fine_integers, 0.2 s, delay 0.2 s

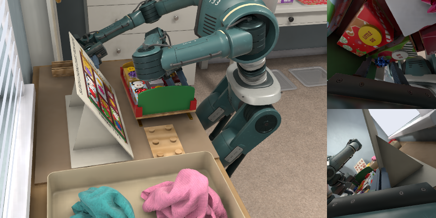R 526 -50 133, -15 99 -1, 85 13 -50, 3. L 213 76 97, -44 38 -81, -66 -76 0, 55. Base. Camera 433 1240 817, -11 -82 -56, -99 11 4
52554,-5044,13279,-13402,-9100,-6955,266,21324,7606,9660,-26259,9799,8409,5473,0,0,0

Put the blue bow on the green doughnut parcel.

52554,-5045,13279,-13403,-9100,-6956,3405,21320,7611,9668,-26279,9801,8393,5469,-1,-6,2
